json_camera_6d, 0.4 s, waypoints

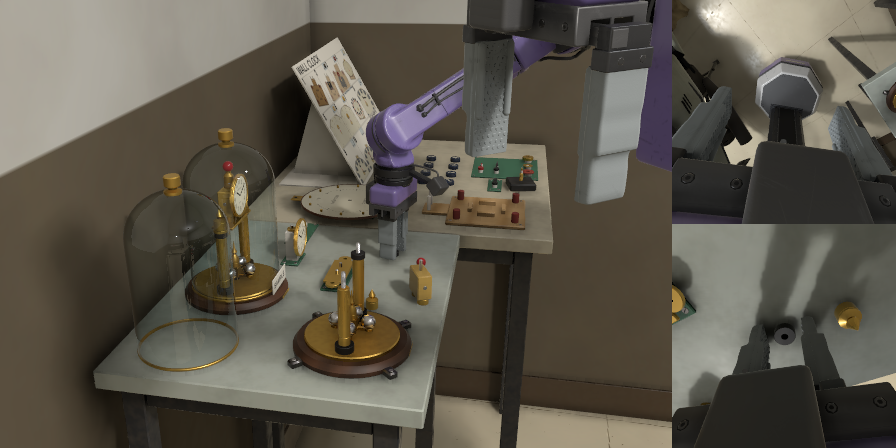R 100 41 1332, 2 93 37, 47 -34 82, 33. L 123 -42 464, 2 93 37, -44 -33 84, 94. Base. Camera 551, -2 -93 -37
{"right": {"position": [0.100, 0.041, 1.332], "rotation": [-0.883, -0.161, 0.441, 0.469, -0.336, 0.816], "gripper": 0.033}, "left": {"position": [0.123, -0.042, 0.464], "rotation": [-0.897, 0.179, -0.403, -0.441, -0.326, 0.836], "gripper": 0.094}, "base": [0.000, 0.000, 0.000]}

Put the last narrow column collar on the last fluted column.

{"right": {"position": [0.099, 0.036, 1.329], "rotation": [-0.883, -0.161, 0.441, 0.469, -0.336, 0.817], "gripper": 0.000}, "left": {"position": [0.123, -0.042, 0.464], "rotation": [-0.897, 0.179, -0.403, -0.441, -0.326, 0.836], "gripper": 0.094}, "base": [0.000, 0.000, 0.000]}
